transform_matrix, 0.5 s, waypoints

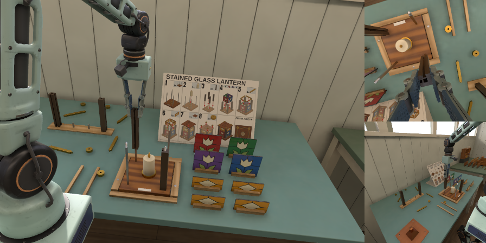R 410 -140 241, 0 0 -100, 0 100 0, 22. Base. Camera -325 -319 657, 86 2 -51, 7 -99 8
matrix: -1.000 -0.003 -0.001 0.410 -0.003 1.000 0.004 -0.140 0.001 0.004 -1.000 0.241; gripper: 0.022
base: 0.000 0.000 0.000

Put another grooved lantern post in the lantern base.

matrix: -1.000 -0.003 0.000 0.410 -0.003 1.000 0.004 -0.140 0.000 0.004 -1.000 0.179; gripper: 0.000
